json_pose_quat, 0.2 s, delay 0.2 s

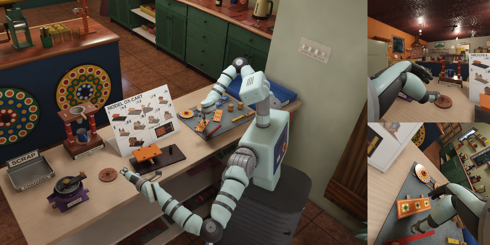R 474 -236 895, -10 -10 -99, 70 -71 0, 75, tips 13 -3 104, 17 84 105, 3 85 105. L 533 423 979, 61 -60 -52, -79 -42 -44, 30, tips 13 -18 104, 18 -60 105, 3 -60 105. Base. Camera -177 1263 2088, 37 -71 -60, -87 -49 4
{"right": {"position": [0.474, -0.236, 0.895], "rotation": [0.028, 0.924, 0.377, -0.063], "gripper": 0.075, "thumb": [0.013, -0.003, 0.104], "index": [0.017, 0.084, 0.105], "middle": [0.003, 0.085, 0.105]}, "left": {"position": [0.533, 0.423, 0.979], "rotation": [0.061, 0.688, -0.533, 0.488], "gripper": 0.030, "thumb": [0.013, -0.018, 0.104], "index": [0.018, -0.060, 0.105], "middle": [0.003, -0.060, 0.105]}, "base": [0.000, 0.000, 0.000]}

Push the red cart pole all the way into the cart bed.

{"right": {"position": [0.471, -0.238, 0.905], "rotation": [0.032, 0.963, 0.261, -0.055], "gripper": 0.037, "thumb": [0.013, 0.018, 0.104], "index": [0.017, 0.064, 0.105], "middle": [0.003, 0.065, 0.105]}, "left": {"index": [0.018, -0.061, 0.105], "middle": [0.004, -0.060, 0.105]}}
